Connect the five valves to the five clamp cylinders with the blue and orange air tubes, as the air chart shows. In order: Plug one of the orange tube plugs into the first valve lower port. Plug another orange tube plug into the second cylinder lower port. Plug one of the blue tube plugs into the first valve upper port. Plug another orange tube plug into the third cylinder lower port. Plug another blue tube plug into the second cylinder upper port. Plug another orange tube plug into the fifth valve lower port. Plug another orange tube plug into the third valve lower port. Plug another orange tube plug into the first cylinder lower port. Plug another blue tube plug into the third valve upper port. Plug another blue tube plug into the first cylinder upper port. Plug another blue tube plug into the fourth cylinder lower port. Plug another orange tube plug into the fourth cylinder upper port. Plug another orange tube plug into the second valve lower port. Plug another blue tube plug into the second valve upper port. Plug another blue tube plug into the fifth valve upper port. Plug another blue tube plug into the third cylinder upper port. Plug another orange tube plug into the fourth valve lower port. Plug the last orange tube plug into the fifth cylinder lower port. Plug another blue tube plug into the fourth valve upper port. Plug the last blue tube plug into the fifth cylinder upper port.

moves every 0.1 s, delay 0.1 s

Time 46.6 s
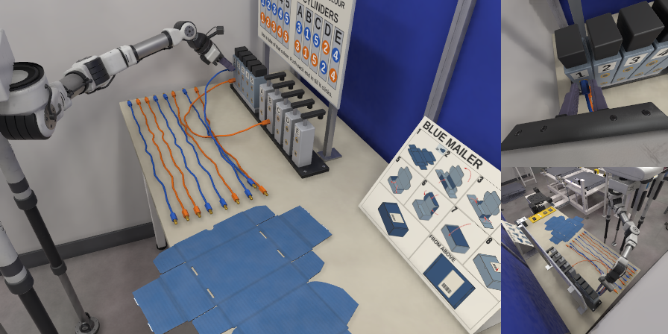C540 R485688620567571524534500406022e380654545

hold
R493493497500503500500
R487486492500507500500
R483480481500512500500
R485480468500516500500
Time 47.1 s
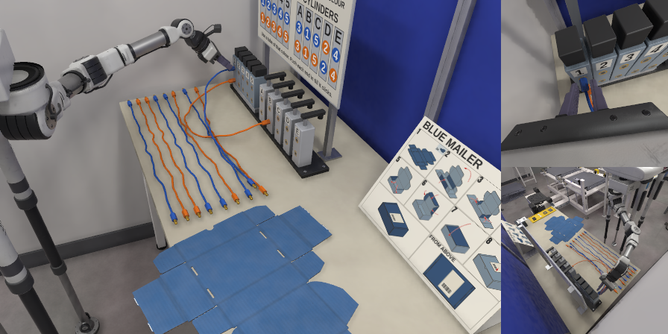C540 R482686619568571521530500405022e376654545

R494489457500516500500
R506500448500514500500
R513507444499513501500
R514508444499512501500
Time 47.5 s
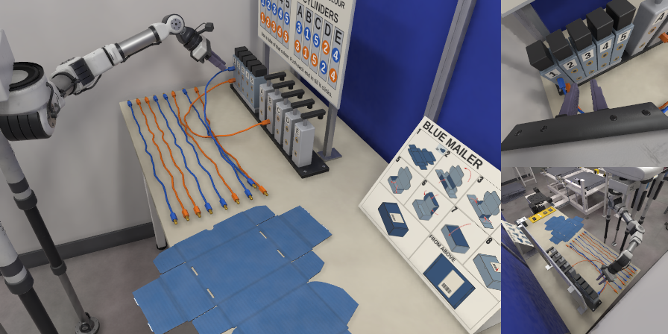C540 R479680602571570507509501400022e367656545

R515508444499512500500
R515508445500512500500
R514508444500512500500
R514508444499512500500
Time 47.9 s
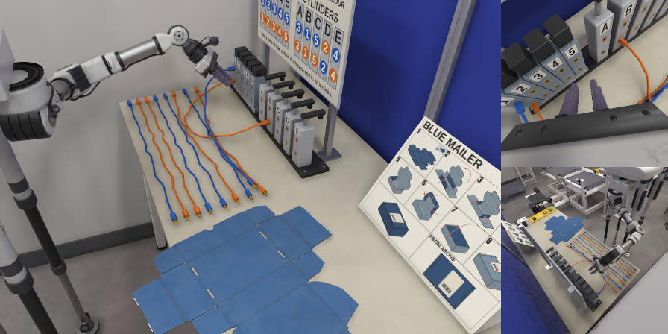C540 R485683578571571494491501400022e364661543

R514507445499512500500
R514508445499512500500
R514508446500512500500
R514507446500512500500
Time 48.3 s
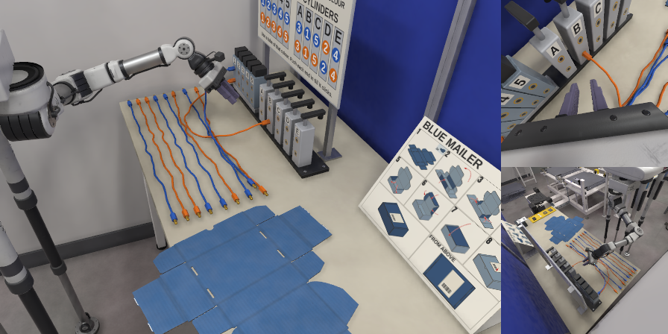C540 R491686554569570481474500404022e365665542

R514507445500512500500
R513507445499512500500
R513508446499511501500e518508497
R514507446500511500500
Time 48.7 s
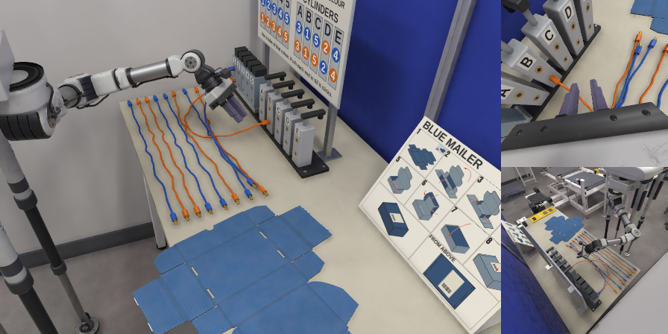C540 R497689530564570470457500410022e371667542

R514507446500512500500
R513507446500512500500
R513507446500511500500
R512507447500512500500
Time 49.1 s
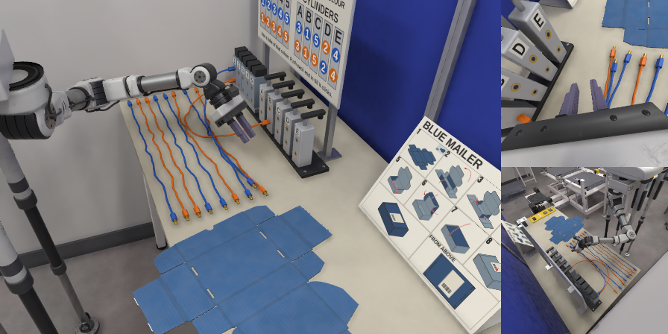C540 R502693506558571459442500418022e381670540

R511511451500514500500
R509516459500515500500
R504521474499517500500
R500524487499517500500
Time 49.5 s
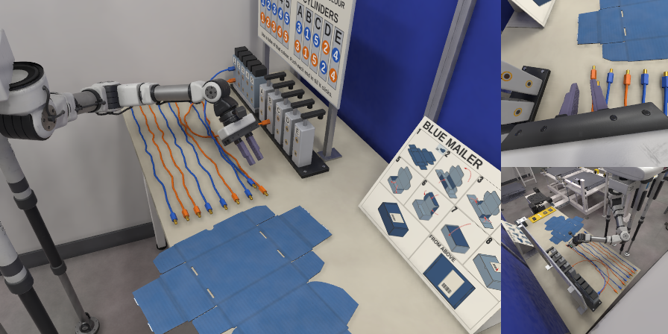C540 R507697485548571449427500432022e392671538

R499521495499514500500
R499515498500510500500
R499507499
hold
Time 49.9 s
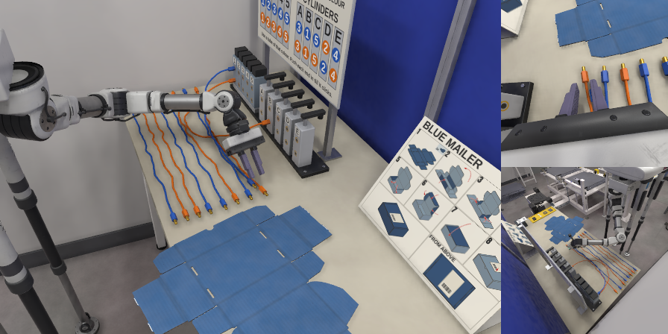C540 R507706481536570439414500448022e397675535

R500500501500500500500
hold
hold
hold
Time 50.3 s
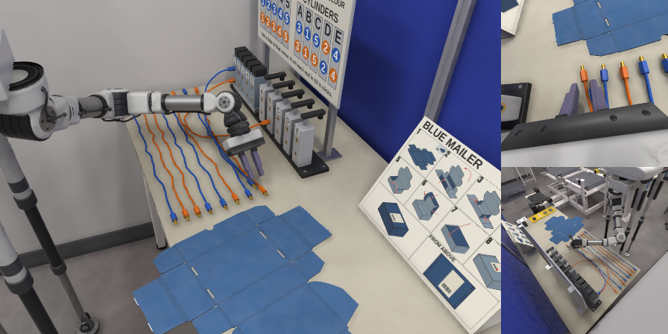C540 R507707482536570439414500449022e397675534

hold
R504503493
R509506487501500500500
R510509485
R508510488
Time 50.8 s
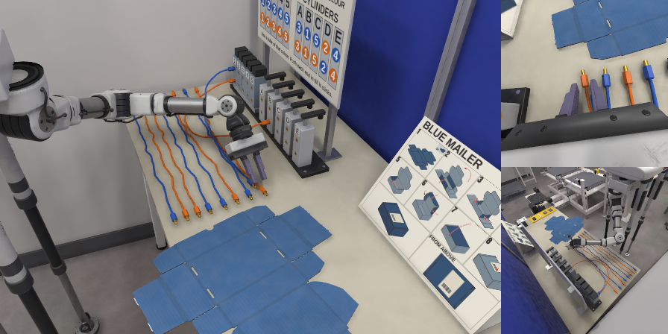C540 R509708478536571439414500449022e399675534

R505511491
R503510495
R501506498
hold
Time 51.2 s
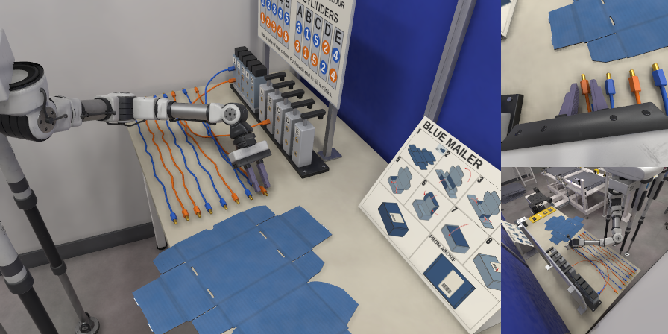C540 R511713475536571439414500449022e402677532

hold
R500500500500500500478
hold
hold
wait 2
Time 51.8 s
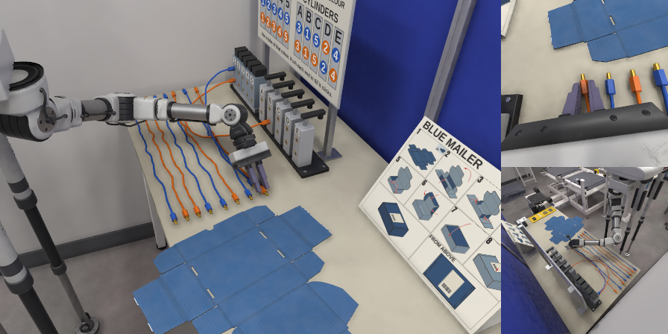C540 R511713475536571439414500449015e402677532

hold
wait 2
R501488500500498500500
R501474500500495500500
R501459501500493500500
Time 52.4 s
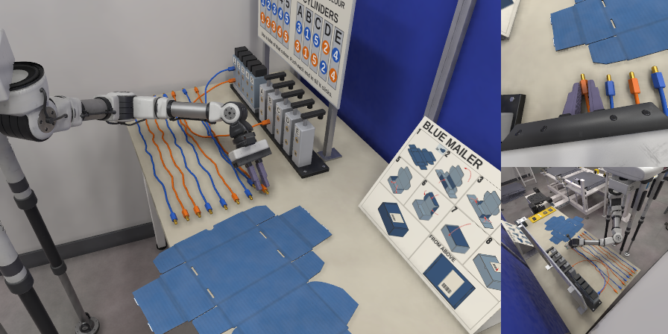C540 R511710475537571440415500447014e402676532

R501451502500491500500e499481509
R501451507500488500500
R501456514500485500500
R500470522500483500500
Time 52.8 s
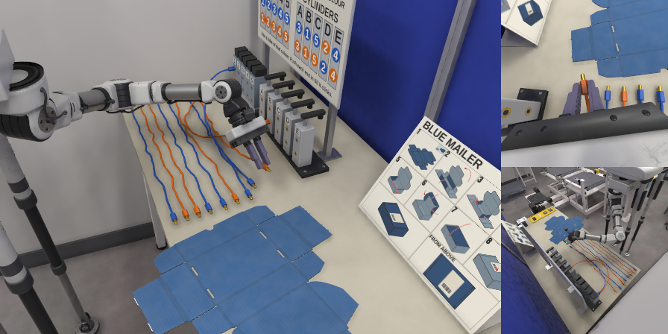C540 R511690477546571447424500435014e401668536

R500485528500482500500
R500493532500481499500
R500496533500480500500
R499497534501480500500
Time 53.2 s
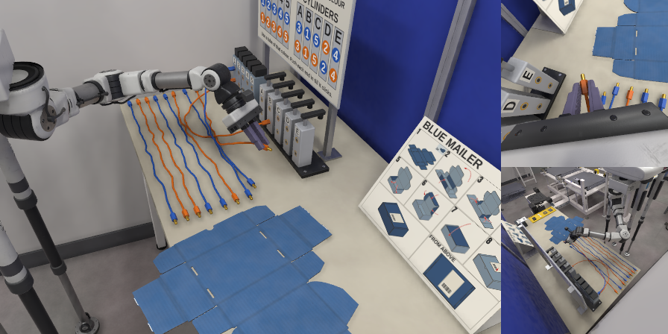C540 R512683489559571461445500416014e395663540

R499498534501481500500
R498498534500481500500
R498498534500481500500
R498498534501481500500
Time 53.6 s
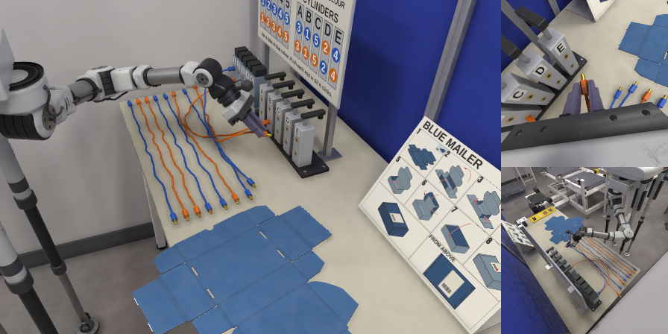C540 R511682504568571480472500404014e388661542

R498498534501480501500
R498498533500480501500
R499501531500481500500e499504499
R501510527500482500500e502510497
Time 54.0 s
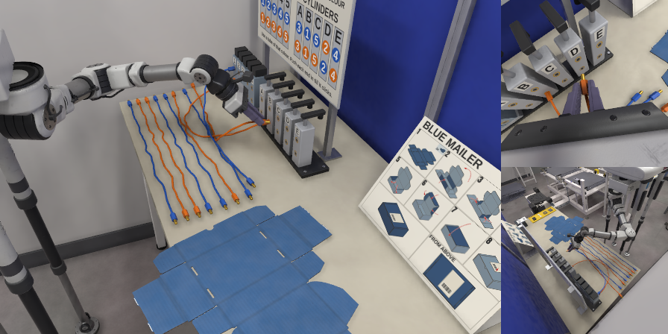C540 R510681519570572500500500400014e385659543

R504519522501482500500e506511496
R506524515501485500500e508512495
R506526509500488500500e507512495
R506527506500490500500e508514494
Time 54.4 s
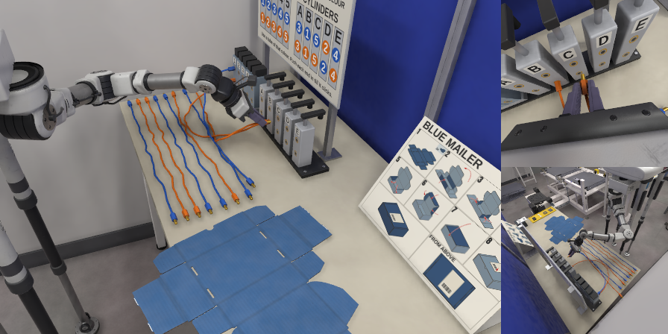C540 R512689527568572517524500403014e387664541

R507526505501491500500
R506523503500493500500
R504517503500494500500
R502510502
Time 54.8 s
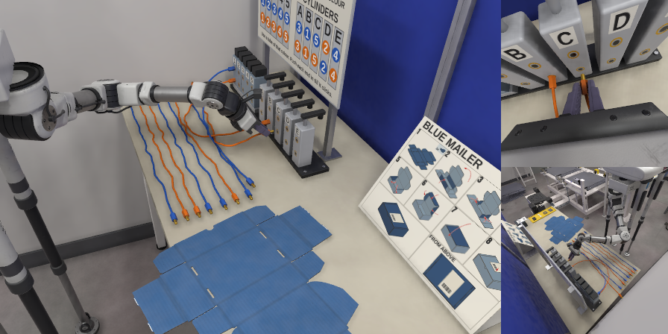C540 R515700529565572525536500407014e391670539

hold
hold
hold
hold
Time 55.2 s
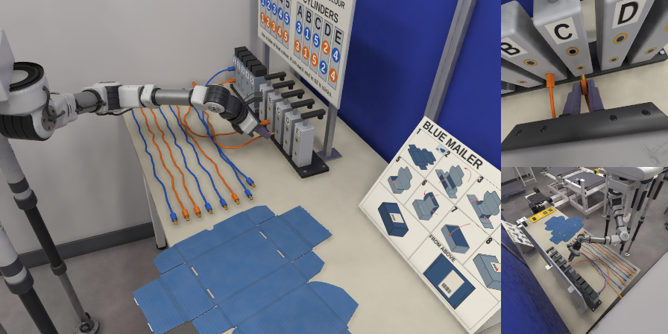C540 R515701529564572527538500407014e391671538

hold
hold
hold
hold
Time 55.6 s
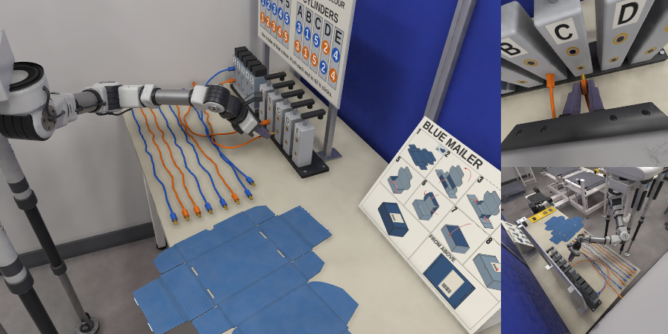C540 R515701529564572527538500407014e391671538

hold
R504499502500499499500
R507498504
R508498504
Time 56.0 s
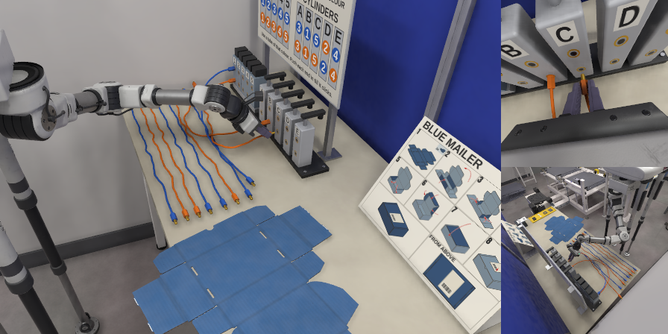C540 R517701529565571527538500408014e392671538

R508499504
R508499503
R508500503
R509499504500500499500
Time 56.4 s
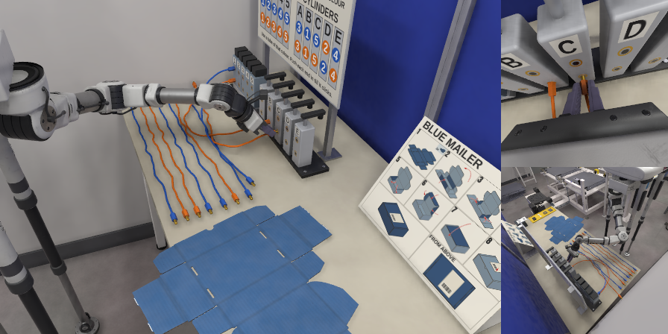C540 R520701531564572527539500408014e395670538

R509499504
R508499504
R507499503
R506499503
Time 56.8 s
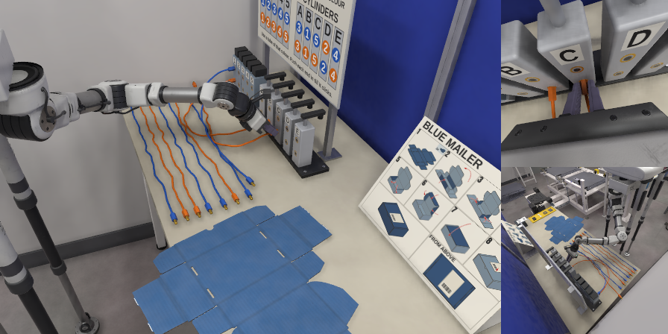C540 R522701532564572527539500408014e397669537

R505499503
R502499501
R499499500
R498499499
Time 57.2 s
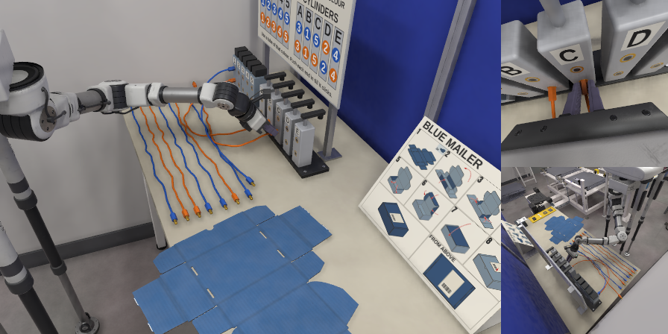C540 R522701532564572527539500408014e397669537

hold
hold
R498499499500500500515
R498499499500500500508
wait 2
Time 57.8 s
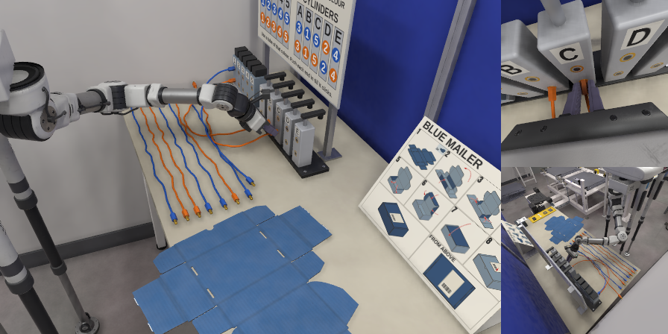C540 R522701532565571527539500408014e396670537

hold
hold
hold
hold
R496491498500502500500
